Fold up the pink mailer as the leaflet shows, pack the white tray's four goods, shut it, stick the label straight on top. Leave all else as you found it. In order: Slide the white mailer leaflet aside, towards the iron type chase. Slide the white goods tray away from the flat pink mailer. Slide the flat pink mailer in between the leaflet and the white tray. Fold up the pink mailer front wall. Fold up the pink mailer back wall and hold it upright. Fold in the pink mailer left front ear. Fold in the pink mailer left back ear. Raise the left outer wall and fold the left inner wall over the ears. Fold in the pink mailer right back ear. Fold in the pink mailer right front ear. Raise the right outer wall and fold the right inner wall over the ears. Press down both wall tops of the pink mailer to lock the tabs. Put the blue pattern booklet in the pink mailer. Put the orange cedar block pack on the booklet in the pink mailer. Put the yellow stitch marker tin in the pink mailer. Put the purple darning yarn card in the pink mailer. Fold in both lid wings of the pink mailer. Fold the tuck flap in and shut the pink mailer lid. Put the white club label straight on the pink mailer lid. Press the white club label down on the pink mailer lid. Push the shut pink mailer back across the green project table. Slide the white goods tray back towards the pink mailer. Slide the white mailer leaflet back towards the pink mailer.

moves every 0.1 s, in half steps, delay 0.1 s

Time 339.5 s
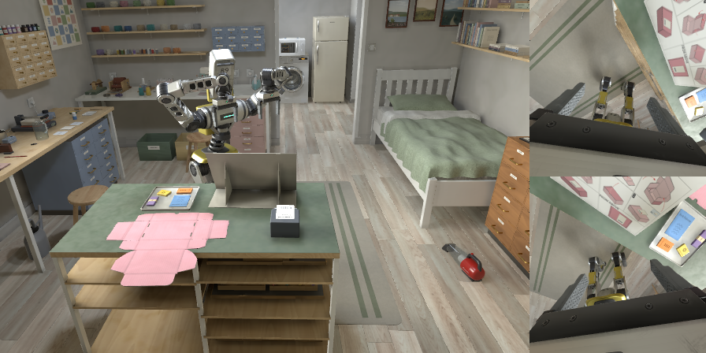C525 R451636702500600500424500435110e382596702 L505638736500600500424500435110e527596804

B502500520
B501500516
L499500498 B501500511
B501500506
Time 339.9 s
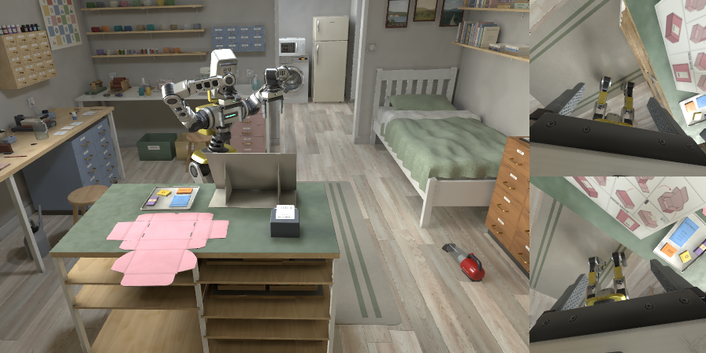C525 R457636703500600500428500431110e387596699 L509638740500600500428500431110e527596808

L500500500
hold
hold
hold
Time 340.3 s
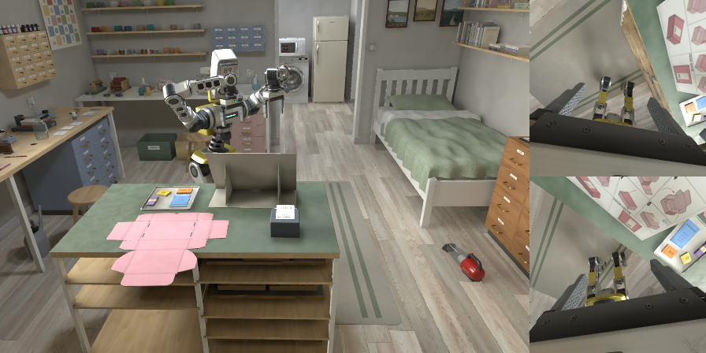C525 R458636703500600500428500430110e387596699 L510638740500600500428500430110e527596809

hold
R492502492506512502500 L516508511495502495492
R484506481512526503493 L535518524491506487473
R477510471518540503500 L557530541487510480500
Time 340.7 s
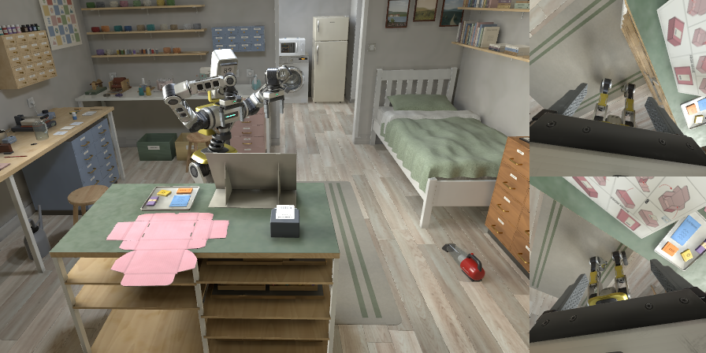C525 R456637701499600504422502437110e386597698 L513639742505600497427501432083e529597813

R469512460524552504488 L575538552482514474481
R464512457525560507500 L582540558481516472500e536530603
R467512456527560507485 L581540560481514472482e529536606
R467512456528560506500e470538479 L581540560481514472500e527550605
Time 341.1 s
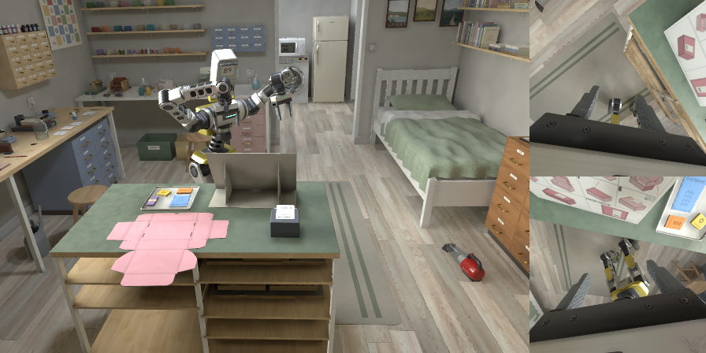C525 R449639692501597523403507476093e380603694 L530648754523595481421507439046e537604834

R469512456526560505495e470538481 L583540558479514471481e523564606
R469512456525560507500e471540484 L582540558479514471500e516576608
R469512456525558507495e471542486 L581538560481514472482
R470512452525558507500 L580538557481514470500
